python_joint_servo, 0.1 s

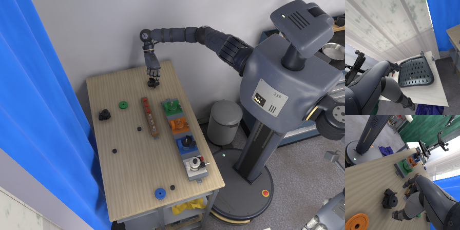R joints -45 53 54 71 103 -97 -132, 198 -633 82, 25 -3 -97, 16 99 1, 50, tips 15 2 125, 15 91 125, 7 43 74, -10 40 66, -22 39 59. L joints 79 96 -47 133 90 -83 39, 380 360 400, 0 0 -100, -100 0 0, 96, tips 15 12 123, 21 -106 124, 4 -106 125, -13 -107 122, -28 -104 102. Torso joints 845. Base. Camera 809 235 1199, -38 -43 -82, -75 66 0
right.servo_j([-0.779, 0.918, 0.938, 1.243, 1.789, -1.697, -2.297])
right.gripper.move(0.050)
right.move_thumb(0.015, 0.002, 0.125)
right.move_index(0.015, 0.091, 0.125)
right.move_middle(0.007, 0.043, 0.074)
right.move_ring(-0.010, 0.040, 0.066)
right.move_little(-0.022, 0.039, 0.059)
left.servo_j([1.377, 1.674, -0.820, 2.330, 1.568, -1.456, 0.687])
left.gripper.move(0.096)
left.move_thumb(0.015, 0.012, 0.123)
left.move_index(0.021, -0.106, 0.124)
left.move_middle(0.004, -0.106, 0.125)
left.move_ring(-0.013, -0.107, 0.122)
left.move_little(-0.028, -0.104, 0.102)
torso.move(0.845)
base.move(0.000, 0.000, 0.000)

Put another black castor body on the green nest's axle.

right.servo_j([-0.760, 0.925, 0.908, 1.219, 1.779, -1.684, -2.312])
right.gripper.move(0.051)
right.move_thumb(0.015, 0.001, 0.124)
right.move_index(0.015, 0.092, 0.125)
right.move_ring(-0.010, 0.041, 0.067)
right.move_little(-0.021, 0.039, 0.059)
left.servo_j([1.377, 1.671, -0.819, 2.330, 1.567, -1.459, 0.689])
